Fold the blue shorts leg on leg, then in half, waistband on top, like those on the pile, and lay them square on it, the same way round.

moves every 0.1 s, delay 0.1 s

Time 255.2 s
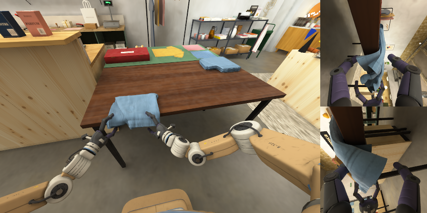C544 R483623345435520574503597477100t500442646i500558647e578585297 L438615340530504595499400504066t500542646i500459647e380588241

L501496497t500488499i500516498
L501497496t500498500i500504500
L501497495t500501500i500498500
L502497495i500493501
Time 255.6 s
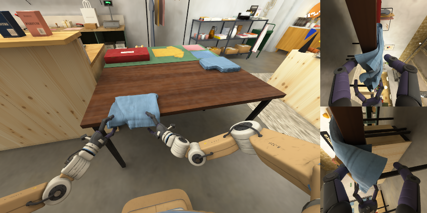C544 R483623345435520574503597477100t500441646i500558647e578585297 L438614339530504595499400504050t500535646i500468646e379587240

L502497495t500500501i500498500
Rt500514501 L501497495t500499500
L501497495t500497500i500502500
L502497495t500495499i500507499
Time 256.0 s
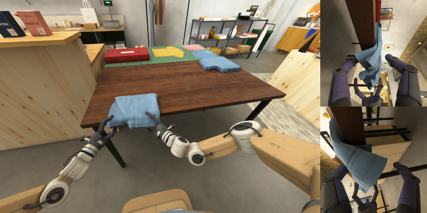C544 R483623345435520574503597477100t500442646i500558647e578585297 L438613337530504595499400504056t500536646i500464646e379587239

L502498495t500497500i500503500
L501498496t500492499i500511498
L501497498t500497501i500503501
Rt500513502 L501496499t500493499i500510499
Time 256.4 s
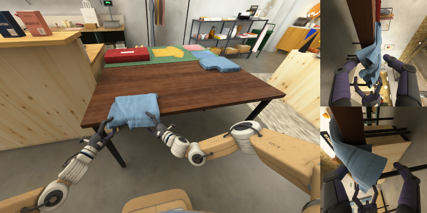C544 R483623345435520574503597477100t500442646i500558647e578585297 L438613335530504595499400504041t500530645i500472645e378587238

Lt500498500i500501501
L501497499t500494499i500508499
Lt500498501i500500501
L500497500t500496499i500508498
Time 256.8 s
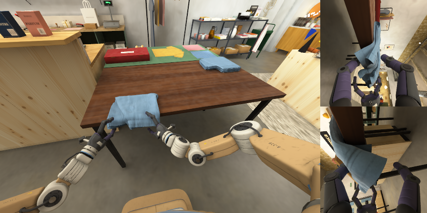C544 R483623345435520574503597477100t500441646i500558647e578585297 L439612335530504595499400504031t500525645i500477646e378587238

L500497500t500498501i500501501
Rt500513501 L500497499t500496499i500507498
L501497499t500499501i500501501
L501497499t500496499i500506499
